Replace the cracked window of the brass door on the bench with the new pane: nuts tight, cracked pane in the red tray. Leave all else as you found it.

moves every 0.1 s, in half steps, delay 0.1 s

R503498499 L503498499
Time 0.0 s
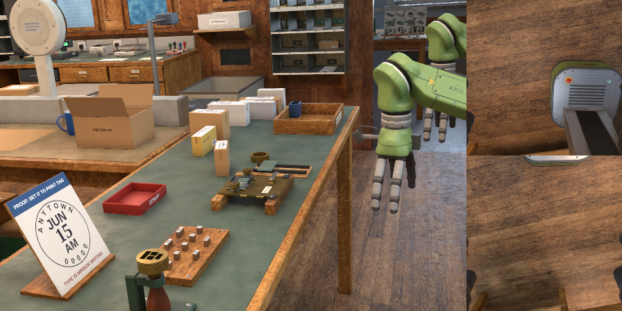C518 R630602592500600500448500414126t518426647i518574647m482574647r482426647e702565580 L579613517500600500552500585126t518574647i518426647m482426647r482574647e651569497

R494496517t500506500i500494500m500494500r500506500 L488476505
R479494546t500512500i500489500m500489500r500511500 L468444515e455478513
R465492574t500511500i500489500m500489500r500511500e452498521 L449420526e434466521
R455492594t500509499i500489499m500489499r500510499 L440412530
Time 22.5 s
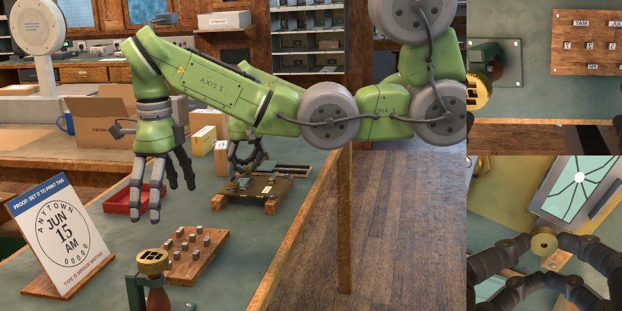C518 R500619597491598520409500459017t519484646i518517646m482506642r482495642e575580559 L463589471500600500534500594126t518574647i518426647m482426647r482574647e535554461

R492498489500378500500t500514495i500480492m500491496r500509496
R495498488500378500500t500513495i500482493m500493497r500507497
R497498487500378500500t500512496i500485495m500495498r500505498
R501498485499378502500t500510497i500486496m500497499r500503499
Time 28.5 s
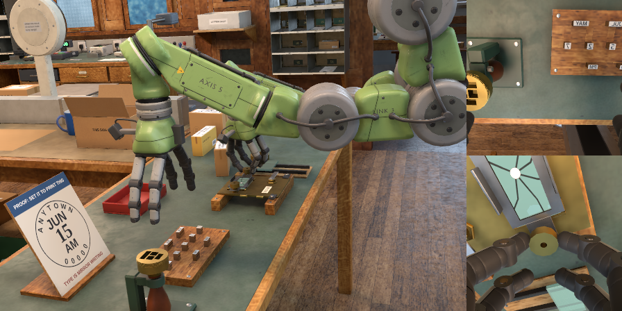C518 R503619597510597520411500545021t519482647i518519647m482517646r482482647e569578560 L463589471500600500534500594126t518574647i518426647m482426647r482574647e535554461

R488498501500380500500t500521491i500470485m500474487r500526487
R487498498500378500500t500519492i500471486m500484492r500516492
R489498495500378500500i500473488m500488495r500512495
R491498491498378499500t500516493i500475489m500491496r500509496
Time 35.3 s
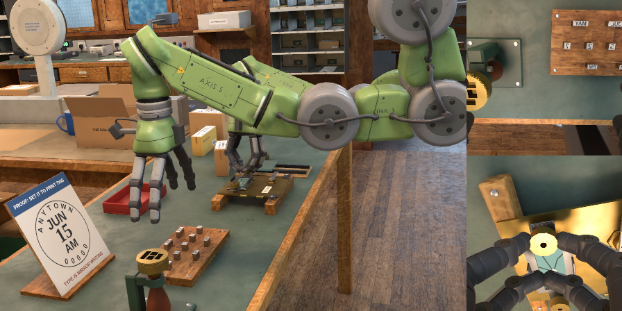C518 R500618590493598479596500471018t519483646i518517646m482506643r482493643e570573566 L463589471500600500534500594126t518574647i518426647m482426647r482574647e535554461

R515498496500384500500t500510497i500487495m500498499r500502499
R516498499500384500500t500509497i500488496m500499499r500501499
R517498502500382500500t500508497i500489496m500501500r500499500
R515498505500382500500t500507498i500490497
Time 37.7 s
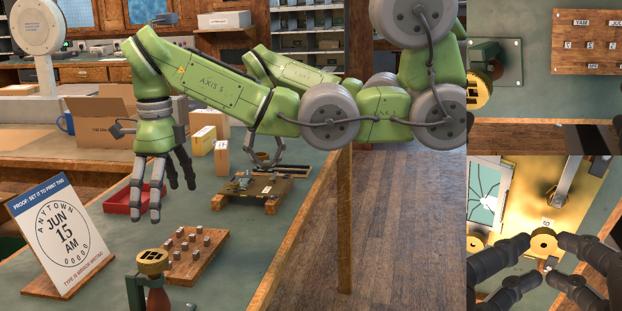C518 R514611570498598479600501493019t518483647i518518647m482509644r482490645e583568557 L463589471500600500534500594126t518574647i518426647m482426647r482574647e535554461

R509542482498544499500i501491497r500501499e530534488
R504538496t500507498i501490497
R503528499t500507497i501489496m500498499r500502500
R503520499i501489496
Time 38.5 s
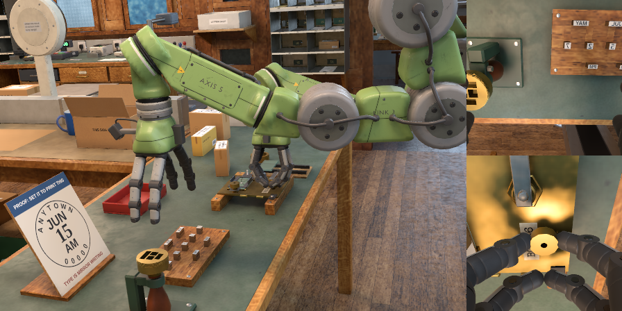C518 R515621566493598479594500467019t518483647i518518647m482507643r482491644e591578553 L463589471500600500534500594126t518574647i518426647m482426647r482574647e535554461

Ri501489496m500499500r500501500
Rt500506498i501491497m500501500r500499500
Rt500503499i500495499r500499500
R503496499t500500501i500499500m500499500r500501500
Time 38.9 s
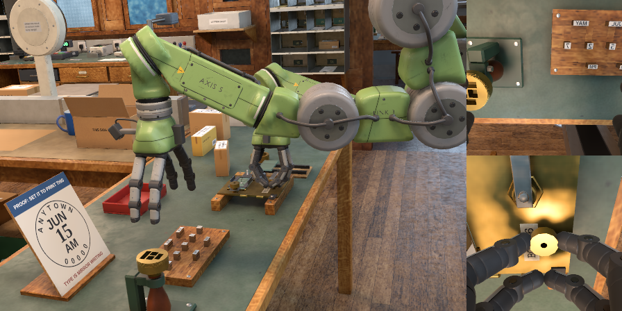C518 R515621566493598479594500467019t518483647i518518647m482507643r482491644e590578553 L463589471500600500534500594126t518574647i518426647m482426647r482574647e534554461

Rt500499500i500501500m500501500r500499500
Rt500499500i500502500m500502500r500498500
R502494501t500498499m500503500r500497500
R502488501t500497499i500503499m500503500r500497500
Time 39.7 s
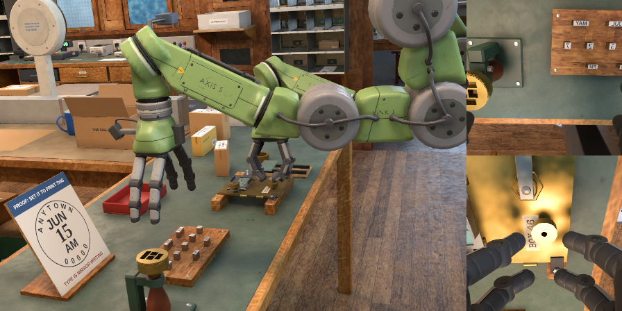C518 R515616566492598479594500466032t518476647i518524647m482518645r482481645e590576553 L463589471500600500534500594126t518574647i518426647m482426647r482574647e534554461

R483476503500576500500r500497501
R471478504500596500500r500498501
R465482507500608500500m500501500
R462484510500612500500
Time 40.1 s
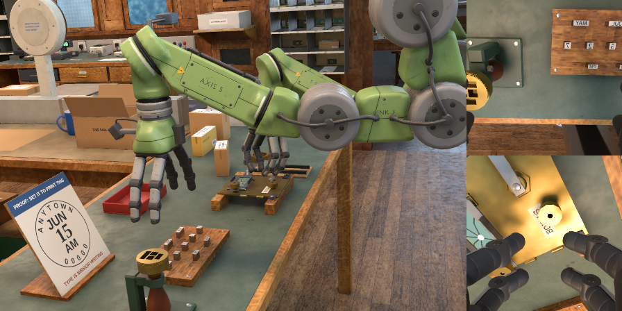C518 R509611568481598489551500414032t518476647i518524647m482523647r482477647e588581553 L463589471500600500534500594126t518574647i518426647m482426647r482574647e534554461

R462488510499612502500
R464492509499612502500
R469494509500612500500
R469496509500612500500
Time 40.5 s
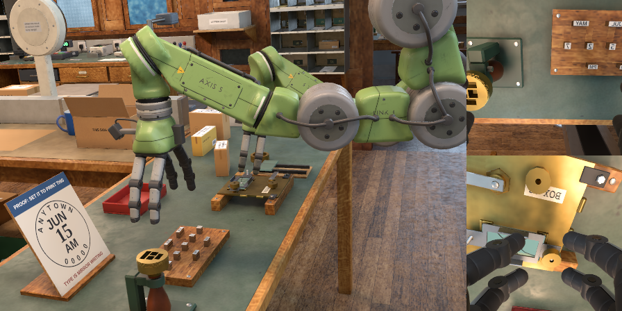C518 R501609570479598506472500404032t518476647i518524647m482524646r482476647e581584554 L463589471500600500534500594126t518574647i518426647m482426647r482574647e535554461

R471500508499610502500
R474502507499610502500
R478506505500612500500
R481510502502612501500
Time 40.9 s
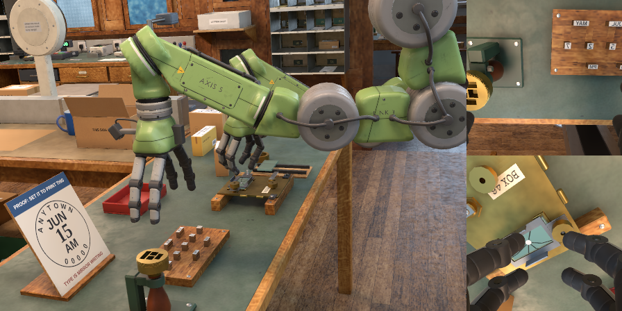C518 R495610572490598519411500454032t518476647i518524647m482524646r482476647e571583553 L463589471500600500534500594126t518574647i518426647m482426647r482574647e535554461

R487514500502612501500
R496516498499610502500
R507522499499610502500
R513528496499610502500
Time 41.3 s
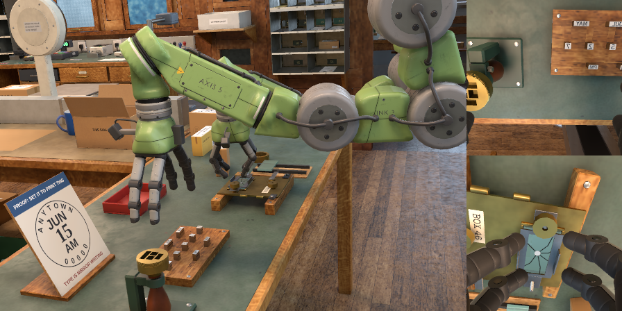C518 R494614572507597521406500533032t518476647i518524647m482524646r482476647e563578553 L463589471500600500534500594126t518574647i518426647m482426647r482574647e535554461

R513528496500598500500
R509522496502576501500
R506514496501548503500
R504504497499522502500
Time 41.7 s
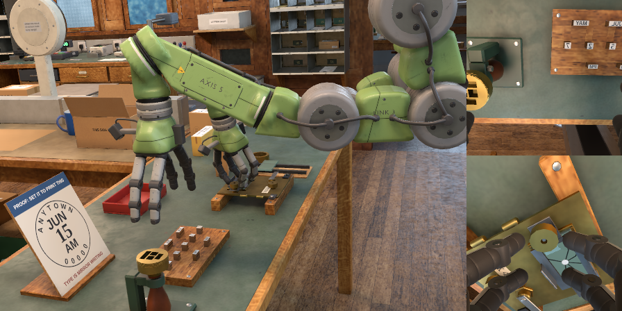C518 R496619571518597514438500578032t518476647i518524647m482524646r482476647e560575554 L463589471500600500534500594126t518574647i518426647m482426647r482574647e535554461

R503498499
hold
hold
hold
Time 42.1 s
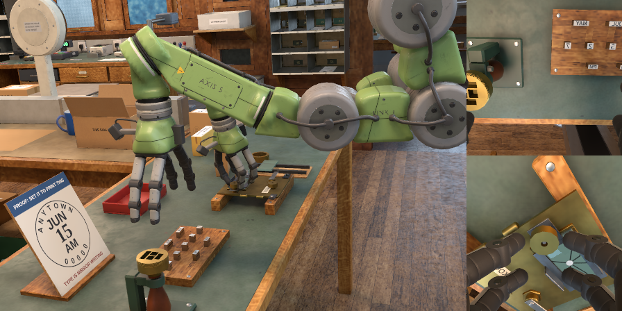C518 R496619571518598513440500580032t518476647i518524647m482524646r482476647e560574554 L463589471500600500534500594126t518574647i518426647m482426647r482574647e535554461

R502500501500496500500t500503500i500497500m500498500r500503500
R500500500500492500500t500505500i500495500m500495500r500505500
R500498500500492500500t500505500i500495500r500505500
R501498503500484500500t500505500i500495500m500495500r500505500
R499498506500446500500t500502500i500498500m500498500r500502500
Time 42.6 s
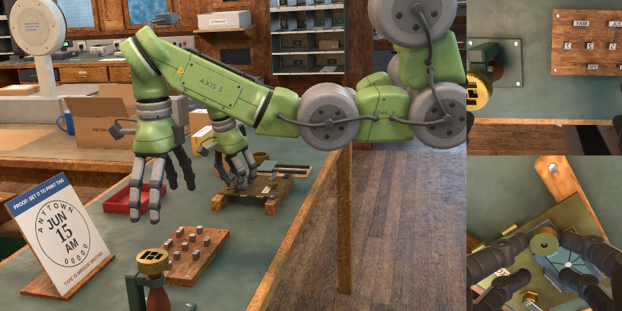C518 R496619571517597514437500578024t518481647i518520647m482520646r482480647e560575554 L463589471500600500534500594126t518574647i518426647m482426647r482574647e535554461

R495498506500404500500t500506498i500491497m500491497r500509497
R490498506500384500500t500514494i500479491m500480492r500520491
R489498504500380500500t500521490i500470485m500472486r500528485
R488498501500378500500t500519491i500472486m500480490r500520489
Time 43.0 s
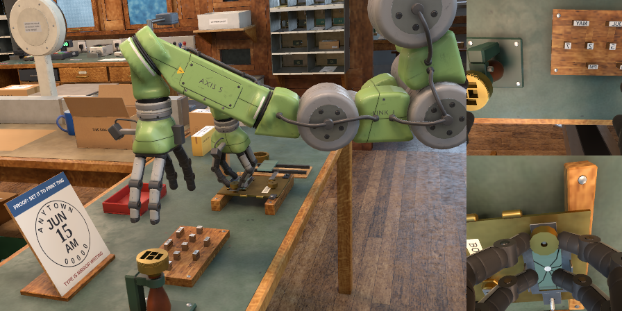C518 R494619572507597521405500530019t518483646i518518646m482511644r482490644e564577553 L463589471500600500534500594126t518574647i518426647m482426647r482574647e535554461

R488498496500378500500t500519492i500472487m500486493r500515493
R489498495500380500500t500517493i500474488m500488494r500513494
R491498491500380500500i500476489m500489495r500512495
R495498488500380500500t500515494i500477490m500490495r500510495
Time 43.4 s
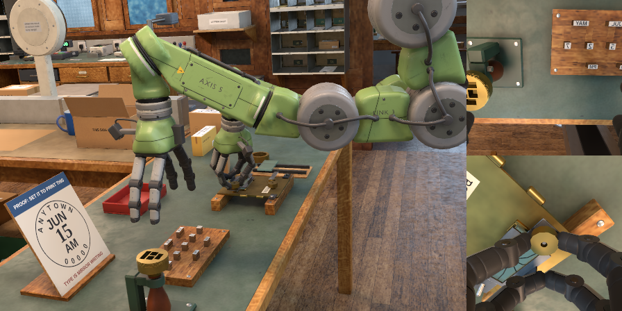C518 R490619572486597518423500436017t519484646i518517646m482506642r482495642e573581553 L463589471500600500534500594126t518574647i518426647m482426647r482574647e535554461

R496498487498378499500t500514494i500479491m500491496r500509496
R498498486498378499500t500513495i500480492m500493497r500507497
R503498486500378500500i500481493
R507498486500378500500t500512496i500482494m500494498r500506498
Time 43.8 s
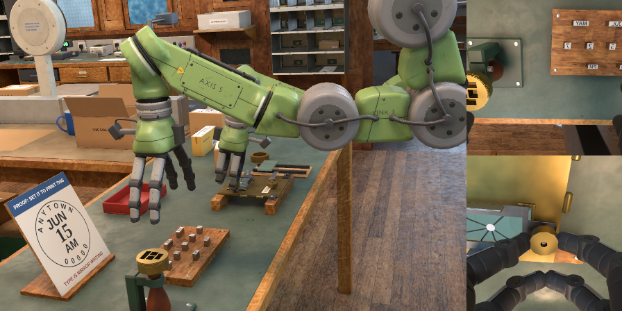C518 R488619568478598500501500400018t519483646i518517646m482506642r482495642e575579555 L463589471500600500534500594126t518574647i518426647m482426647r482574647e535554461

R509498487500380500500i500483494m500495498r500505498
R512498490500378500500t500512496i500484494m500496498r500504498
R513498491500378500500t500510496i500486495m500497499r500502499
R514500494500380500500t500508497i500488496m500499500r500501500
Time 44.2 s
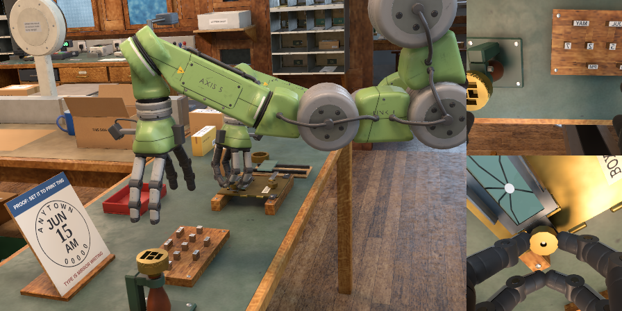C518 R490619565484598485570500429018t519483647i518517647m482507643r482494643e573576557 L463589471500600500534500594126t518574647i518426647m482426647r482574647e535554461

R515500496500380500500t500507497i500490496m500501500r500499500
R518498500500378500500t500507498i500491497m500502501r500498501
R517498502500378500500t500506498
R515498505500376500500t500508498i500490497m500499500r500501500
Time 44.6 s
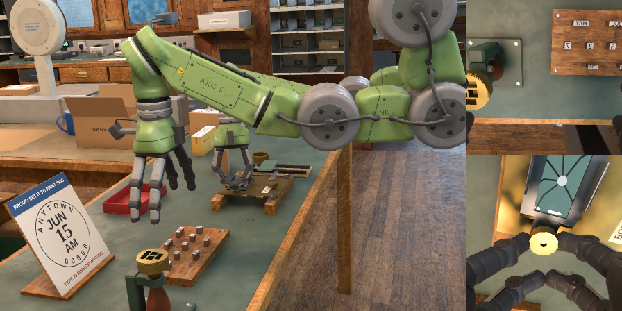C518 R493619564502598478600500508019t519482647i518517647m482508643r482493643e566568559 L463589471500600500534500594126t518574647i518426647m482426647r482574647e535554461

R513498509500378500500m500499499
R513498511500378500500r500501500
R510498512500378500500t500506498i500492497m500502501r500498501
R506500514500378500500t500505498i500493497m500504501r500496501
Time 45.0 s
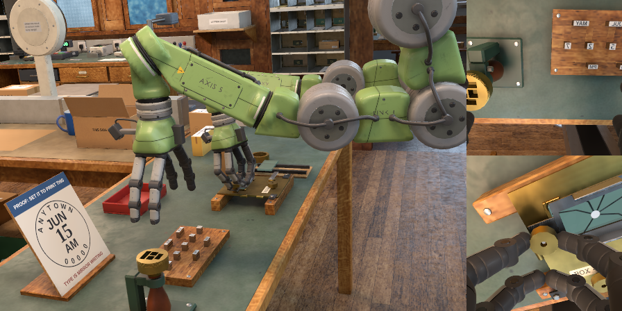C518 R496619566520597490547500588019t519483647i518518647m482508643r482493644e560556558 L463589471500600500534500594126t518574647i518426647m482426647r482574647e535554461

R504500513500386500500t500504498i500495498m500505502r500495501
R503498508500428500500r500496501e500494491
R503498504500472500500t500506498i500492498m500499500r500501500
Rt500509497i500486495m500493497r500507497
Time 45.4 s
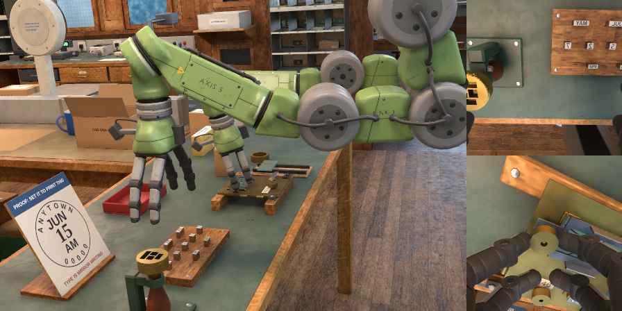C518 R497619569522597503485500599020t519483647i518518647m482512645r482489645e559554556 L463589471500600500534500594126t518574647i518426647m482426647r482574647e535554461

Rt500513495i501481492m500488494r500512494
Rt500509497i500486495m500493497r500507497
R502498501500504500500t500503499i500496499m500501501r500499501
R503498499500514500500t500499500i500501500m500505502r500495502
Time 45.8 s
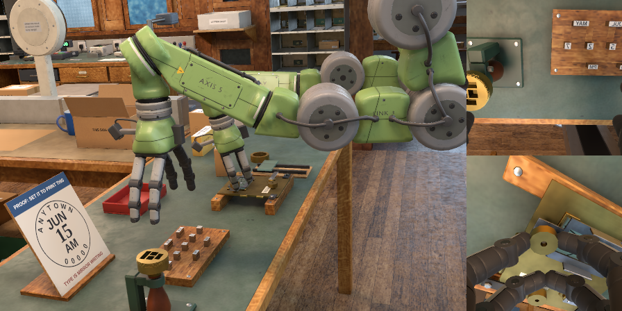C518 R497619569522597504483500599018t519483647i518517646m482507643r482494642e559554556 L463589471500600500534500594126t518574647i518426647m482426647r482574647e535554461

R503500495500554500500t500498500i500502500m500506502r500494502
R501500489501596503500t500498500i500503500m500506501r500494501
R497500487501618503500t500498500i500503500m500505501r500495501
R497500487500622500500t500497499i500504500m500505500r500495500
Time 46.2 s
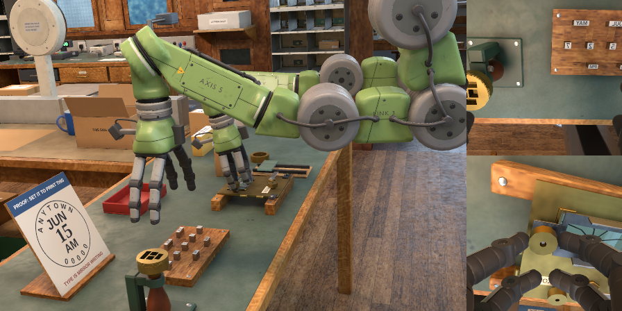C518 R496619567521598494531500595024t519480647i518520647m482513645r482488644e560558558 L463589471500600500534500594126t518574647i518426647m482426647r482574647e535554461

R495498488498622499500i500502500m500503500r500497500
R491498491500622500500t500499500m500505501r500494501
R490500493500620500500m500505502r500494502
R488500496500622500500
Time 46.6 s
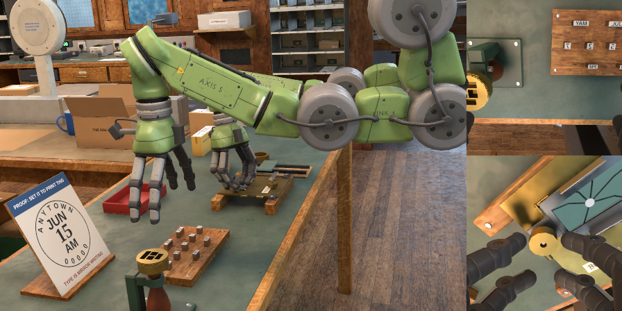C518 R494619565508598480593500536029t519478646i518523647m482518645r482483645e564568559 L463589471500600500534500594126t518574647i518426647m482426647r482574647e535554461

R489500499500622500500m500503501r500497501
R487498503499622502500
R490498506499622502500
R491498509500622500500r500499500
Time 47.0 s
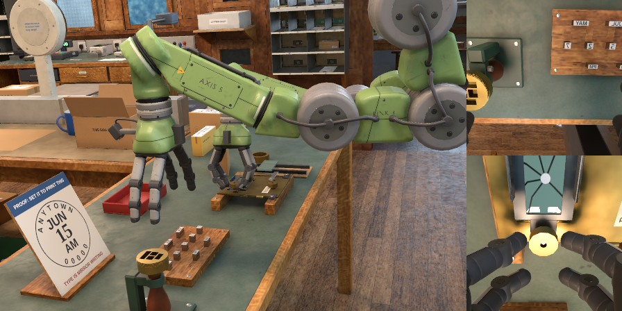C518 R491619565489597481587500451029t519478647i518523647m482521647r482479646e571578558 L463589471500600500534500594126t518574647i518426647m482426647r482574647e535554461

R493498510500622500500
R494498513500622500500
R498498513500622500500e512508490
R502500514500624500500e505502489
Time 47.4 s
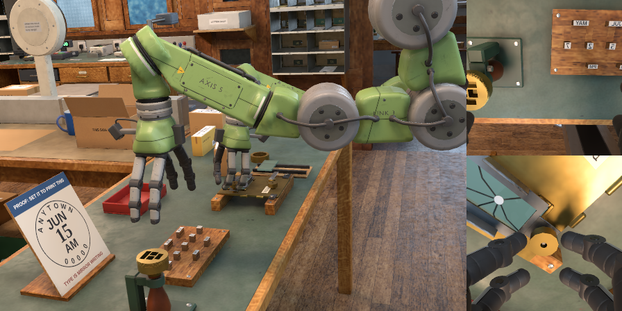C518 R489619568478597496517500401029t519478647i518523647m482522647r482478646e574583555 L463589471500600500534500594126t518574647i518426647m482426647r482574647e535554461

R506500514500624500500
R507498513500622500500
R510498512500622500500
R511498510500622500500
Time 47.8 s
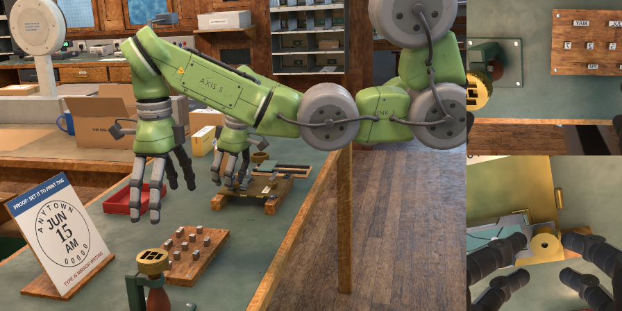C518 R490619571483598515434500425029t519478647i518523647m482522647r482478646e572583553 L463589471500600500534500594126t518574647i518426647m482426647r482574647e535554461

R514500507500622500500
R516498504502622501500
R518500500500622500500
R515498496500622500500
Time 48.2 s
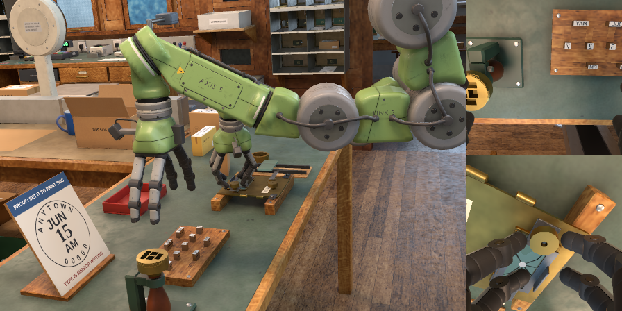C518 R493619573501597523400500504029t519478647i518523647m482522647r482478646e565581553 L463589471500600500534500594126t518574647i518426647m482426647r482574647e535554461

R514498494500622500500
R513498493500612500500
R509498496500572500500e490462506
Re498482504
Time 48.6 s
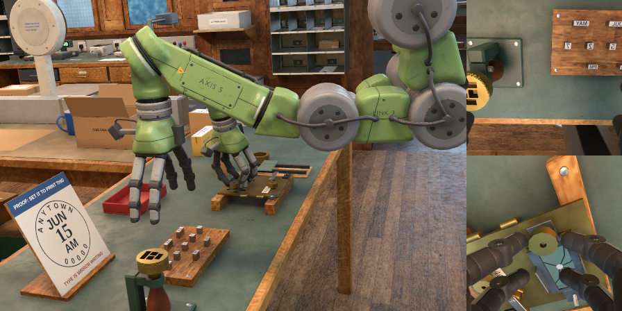C518 R495619571516597515430500572029t519478647i518523647m482522647r482478646e560576554 L463589471500600500534500594126t518574647i518426647m482426647r482574647e535554461

hold
hold
R503498499499496502500t500503500i500497500m500497500r500502500
R502498501499486502500t500505500i500495500m500495500r500504500
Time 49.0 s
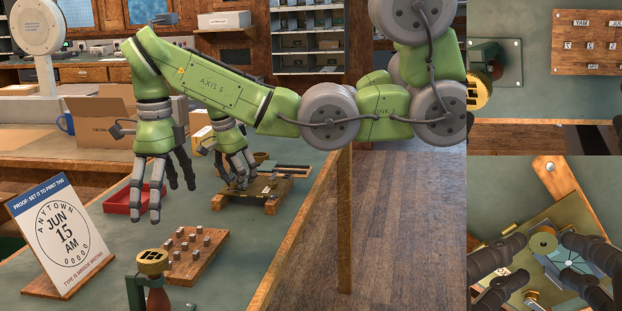C518 R496619571518597513439500579028t519478647i518522647m482522647r482478646e560574554 L463589471500600500534500594126t518574647i518426647m482426647r482574647e535554461

R498498504500446500500t500505500i500495500r500504500
R495498506502404501500t500504500i500495500m500496500r500504500
R490498506502382501500t500504498i500493498m500494498r500505498
R489500504500378500500t499513495i500481492m500483493r500516494
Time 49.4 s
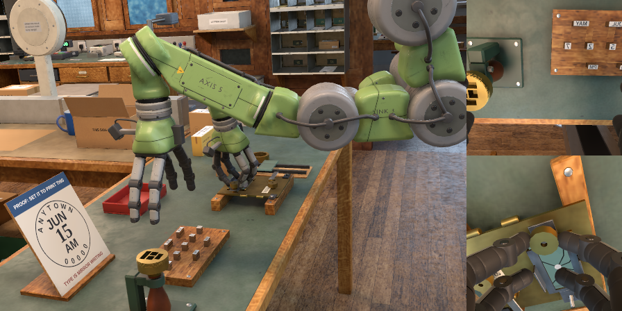C518 R494619572509598520409499542021t519482647i518519647m482516647r482483646e565576553 L463589471500600500534500594126t518574647i518426647m482426647r482574647e535554461

R488500501500378500500t499519491i500471486m500475487r500525488
R487498498500380500500t500517492i500474487m500481490r500519491
R489498495500380500500t500517493i500475489m500488495r500512495
R491498491500380500500t500516494i500477490m500491496r500509496
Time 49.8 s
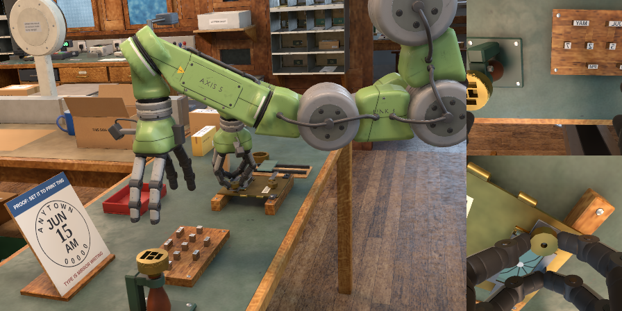C518 R491619572492598521406500466017t518484646i518517646m482505641r482494642e570579553 L463589471500600500534500594126t518574647i518426647m482426647r482574647e535554461

R492498489500378500500t500515494i500479491m500492497r500508497
R495498488500378500500t500514495i500481492m500493497r500507497
R498498486500378500500t500513495i500482493m500495498r500505498
R501498485500378500500t500512496i500484494m500497499r500504499
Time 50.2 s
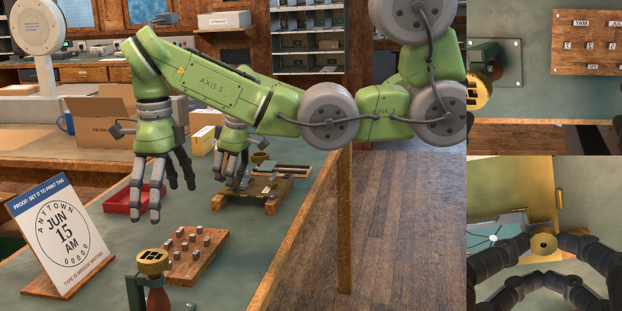C518 R489619569478598505477500403018t519483646i518517646m482505642r482493643e576579554 L463589471500600500534500594126t518574647i518426647m482426647r482574647e535554461

R504498487500378500500t500511496i500486495m500498499r500503499
R507498486499378502500t500510497i500487496m500499500r500502500
R511498487499378502500t500509497i500488496m500500501r500501500
R513498488500378500500t500508497i500489496m500501500r500499500
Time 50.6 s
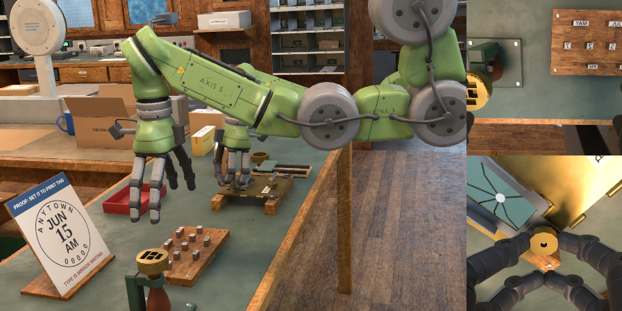C518 R489619566481597488552500414018t519483647i518517647m482506643r482493643e574576556 L463589471500600500534500594126t518574647i518426647m482426647r482574647e535554461

R515500492502378501500t500507497i500491497m500502500r500498500
R516498495500378500500t500505498i500493498m500504501r500496501
R517498497500378500500
R515498501500376500500t499508498i500490497m500499500r500501500
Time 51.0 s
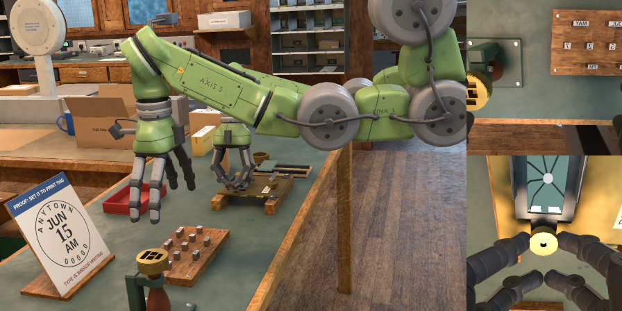C518 R492619564499597478600500497019t519482647i518518647m482509644r482490644e566567559 L463589471500600500534500594126t518574647i518426647m482426647r482574647e535554461

R516500504500376500500t499511497i500486495m500494498r500506498
R514500507500378500500t500511496i500484494m500493497r500507497
R513498509500378500500t500510496i500486494m500496498r500504498
R511498510502378501500t500507497i500489496m500501500r500499500
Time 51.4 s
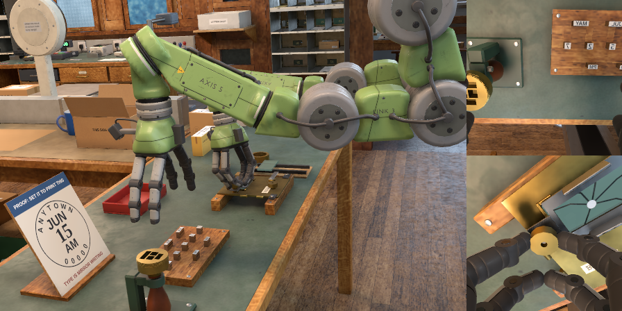C518 R495619565515597483573500568018t519483647i518518647m482506643r482493643e561560559 L463589471500600500534500594126t518574647i518426647m482426647r482574647e535554461

R507498513502378501500t500505498i500492497m500503501r500496501
R504498513500386500500m500504502r500496502e496488487
R503498508500426500500i500491497m500502501r500498501
R503498504500472500500t500508497i500487495m500498499r500503499
